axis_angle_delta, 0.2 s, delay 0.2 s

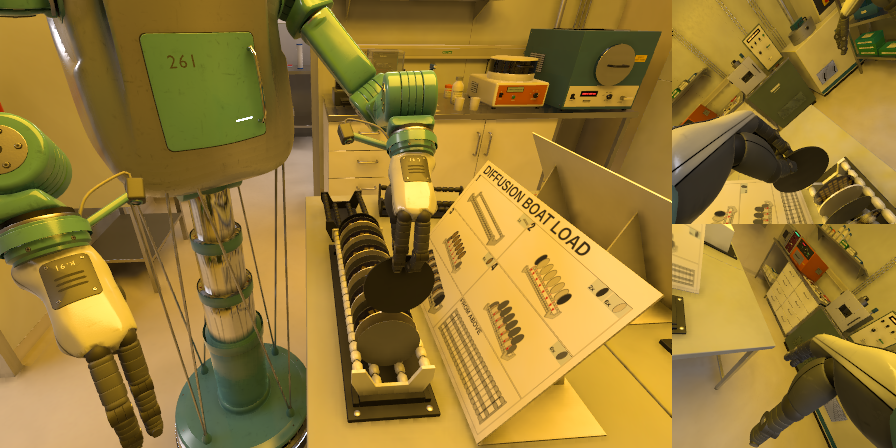R 487 -275 212, 0 0 -100, 100 0 0, 96, tips 15 -12 123, 21 106 124, 4 106 125. L 543 50 240, 5 -7 -100, -81 58 -8, 0, tips 15 -40 124, 21 -54 125, 4 -54 125. Base. Camera 787 -267 517, -66 56 -50, 64 77 1

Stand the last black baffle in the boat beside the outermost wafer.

right position: 0.0 0.0 0.0
left position: 1.0 -1.1 -7.9; rotation: 0.80 -0.59 0.01 2.0; thumb: 0.0 -0.9 -0.3; index: 0.0 0.5 -0.2; middle: 0.0 0.3 -0.1
base: 0.0 0.0 0.0
